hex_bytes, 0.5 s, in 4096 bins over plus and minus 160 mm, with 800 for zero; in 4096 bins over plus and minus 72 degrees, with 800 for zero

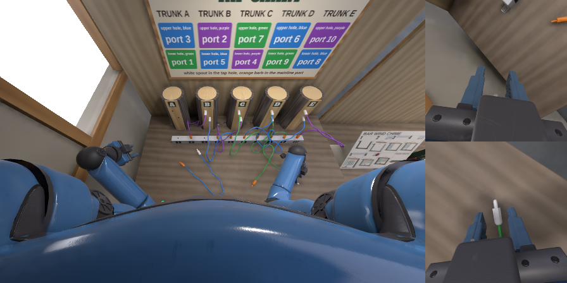R 491 832 201, 35 86 -36, -71 0 -70, 36. L -381 616 275, -1 87 49, 53 42 -74, 36. Base. Head 0 62. Camera 1738, 0 88 47, 100 0 0

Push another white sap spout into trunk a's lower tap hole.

7447FC97F7F88098159D38008008008008008009F1800800800800800
